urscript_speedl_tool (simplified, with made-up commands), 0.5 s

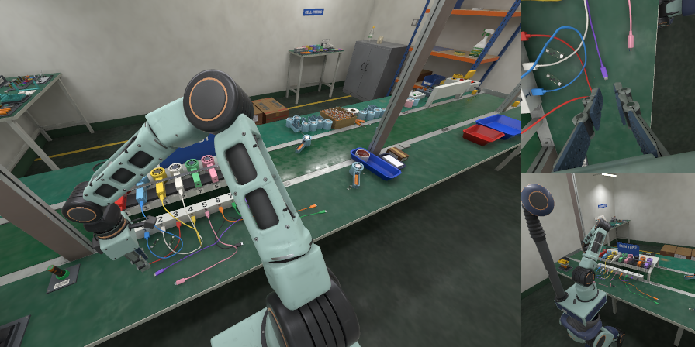R -362 598 260, 0 100 -1, 58 0 -81, 22. Base. Camera 718, 0 67 74, 100 0 0

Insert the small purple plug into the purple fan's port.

speedl(in_tool([0.032, -0.009, 0.136, 0.00, 0.00, 0.00]), a=5)
rq_move(214)
set_base([0.000, 0.000, 0.000])
